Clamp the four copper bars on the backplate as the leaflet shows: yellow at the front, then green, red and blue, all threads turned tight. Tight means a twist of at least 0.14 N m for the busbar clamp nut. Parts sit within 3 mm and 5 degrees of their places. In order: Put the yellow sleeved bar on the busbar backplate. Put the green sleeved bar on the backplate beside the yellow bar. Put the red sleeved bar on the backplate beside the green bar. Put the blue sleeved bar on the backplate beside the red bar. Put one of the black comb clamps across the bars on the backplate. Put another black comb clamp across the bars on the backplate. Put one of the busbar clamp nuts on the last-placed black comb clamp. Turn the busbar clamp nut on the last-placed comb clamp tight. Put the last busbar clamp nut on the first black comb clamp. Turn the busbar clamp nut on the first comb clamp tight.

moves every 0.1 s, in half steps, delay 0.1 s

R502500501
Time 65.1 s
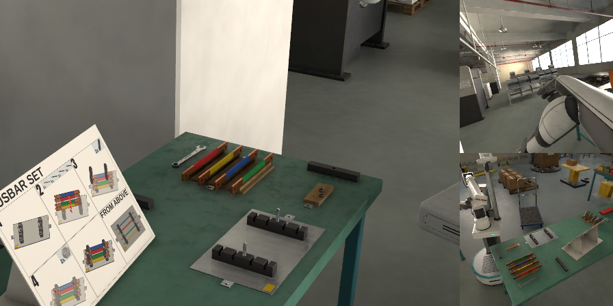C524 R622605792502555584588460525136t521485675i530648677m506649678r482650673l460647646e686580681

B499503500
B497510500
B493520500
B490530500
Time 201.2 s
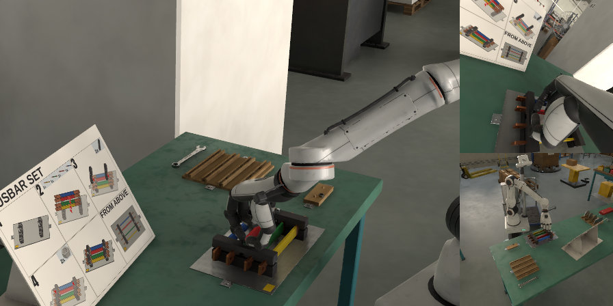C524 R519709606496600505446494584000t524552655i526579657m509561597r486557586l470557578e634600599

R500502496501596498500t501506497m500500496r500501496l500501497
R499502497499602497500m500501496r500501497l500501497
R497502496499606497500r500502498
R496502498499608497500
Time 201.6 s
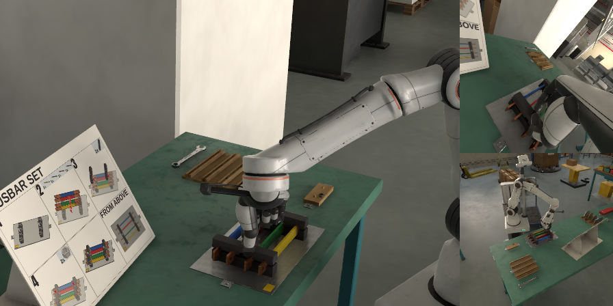C524 R520709605500600507516493598000t524552655i526579657m509562592r486558582l469558574e611606592

R496502500498608499500m500502498r499502498l500501499
R495502502498612499500
R495502502498614499500
R495502504497616501500
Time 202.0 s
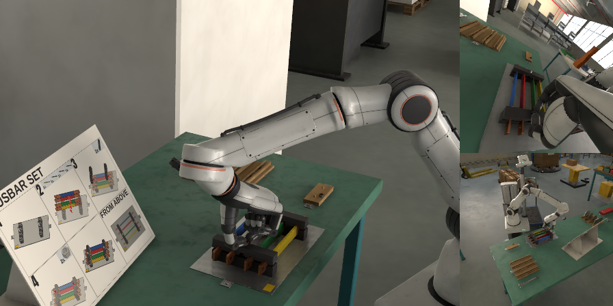C524 R519709604506600504590493544000t524552654i526579657m509564589r486560580l469560573e585621595

R497502505496606500500
R499502506496588500500
R502502505497570501500
R502500505497558501500
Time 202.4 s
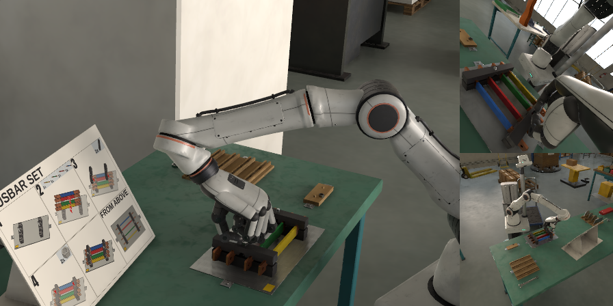C524 R518709603507600500597493478000t524552654i526580657m509564589r485560580l468560572e581625603

R503500504497542501500
R504500505498520504500
hold
hold
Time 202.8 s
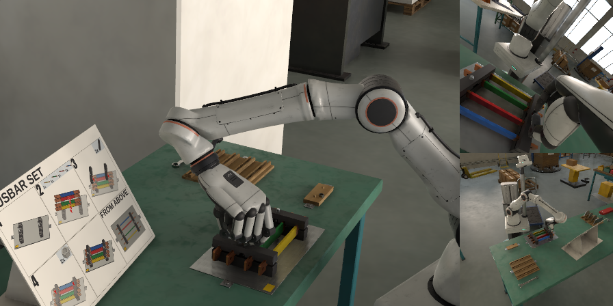C524 R518709604507600497585493448000t523552654i526579657m509564589r485560580l468560572e583623607

R504500505498496499500t502505499i500495498
R504500505498492499500t501502499i500498499
R504500502499486502500t500499500i500501500
R504498502500478500500
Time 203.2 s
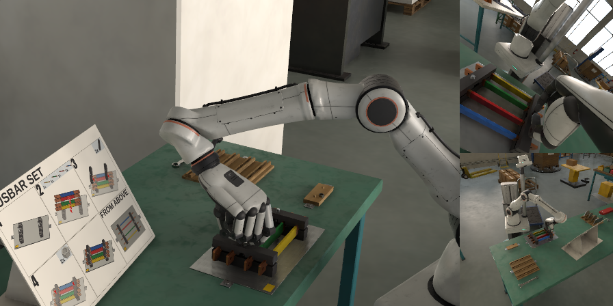C524 R518708604507600497587492451000t523552654i526579657m509564589r485560580l468560572e582624607

R504496502500460500500t500497500i500502500
R502496501502442501500t500497500i500504500m500500501r500500501l500500501
R503494499502418501500t501498500i500504500m500499507r500497504l500500504
R504496497503400499500t501500500i499503500m500499508r500497509l501497507
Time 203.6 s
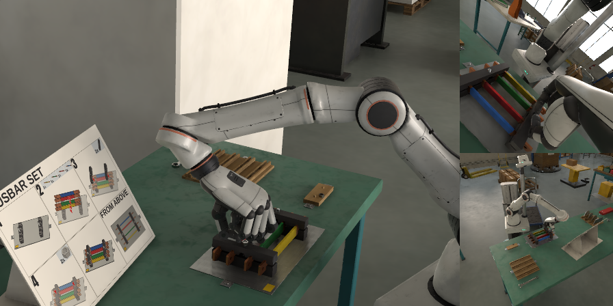C524 R518708605506600499599494486003t523549654i526583657m509564590r486560580l468560573e582624601

R506498496503388499500m500500508r500499506l502495506
R507498499503386499500m500500508r500500503l501497506
R506496501503388499500m500500503r500500503l501498504
R506496501504390500500m499500503l501500503
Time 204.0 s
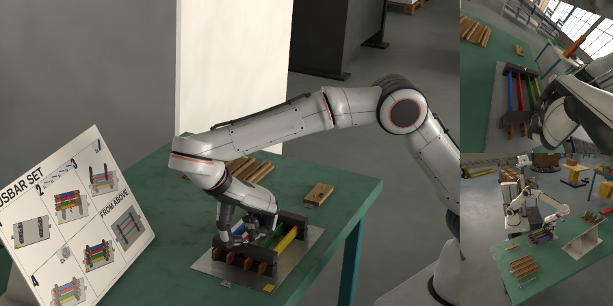C524 R519708605506600502582494557004t524549654i525585657m509563599r486558587l469555580e590618593

R504496500504390502500m499500503r500500503l501500502
R504494502502392501500r500500503l501501502
R504494505502398501500r500500503
R503496504501402503500m500499502
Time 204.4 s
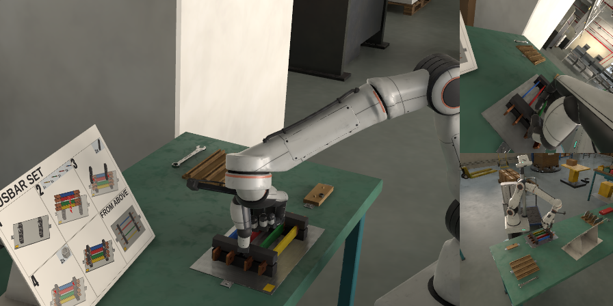C524 R519708606502600507503493600004t524549654i525585657m509563603r486558592l470555584e617604594

R504496502501406503500r500500502
R503496504499412502500
R501498503498416504500
R501498503498426504500
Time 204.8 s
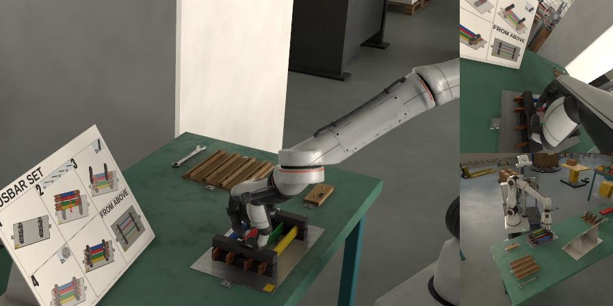C524 R519709607498600506438495578003t524549654i525585657m509561605r486557594l470556585e637600600

R501498503498442504500
R500496504500468504500i501499499
R501496503500490504500
hold
